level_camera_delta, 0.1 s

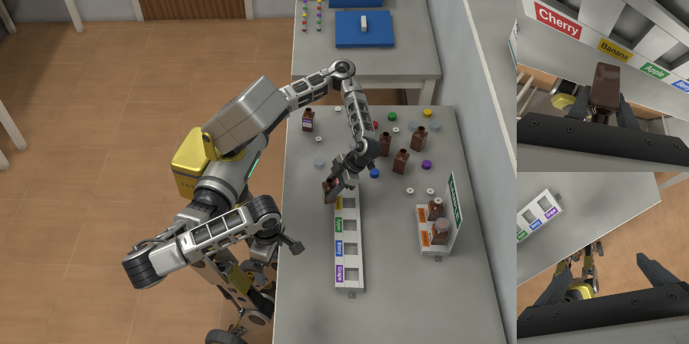R -58 1144 674, 0 100 0, -38 0 -93, 110. L 127 1369 1065, -55 83 -9, 16 0 -99, 40. Base. Camera 1469, -6 76 64, 100 8 0

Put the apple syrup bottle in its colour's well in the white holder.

R500500500500500500500 L534500448499517499490
